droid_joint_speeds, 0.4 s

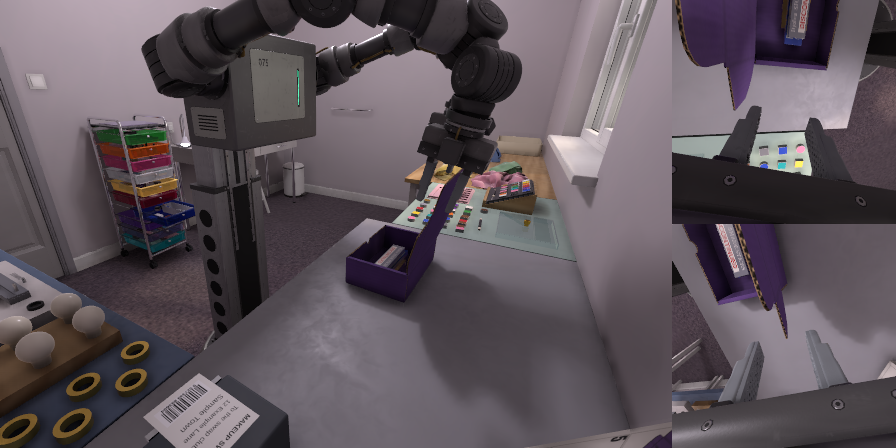R joints 111 1 -138 57 -68 53 -126, 616 -168 1017, -21 0 -98, 98 -4 -21, 44. L joints 113 9 -122 82 -67 37 -116, 552 119 1020, -18 -4 -98, -98 14 17, 46. Torso joints 748. Base. Camera 733 -733 1197, -46 80 -39, 86 50 2

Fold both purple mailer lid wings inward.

[0.01, 0.00, 0.02, 0.02, -0.01, -0.02, 0.01, 0.60, -0.16, -0.70, -0.91, -1.29, 0.13, 0.99, -0.63, 0.58, 0.001, 0.000, 0.000, 0.000]
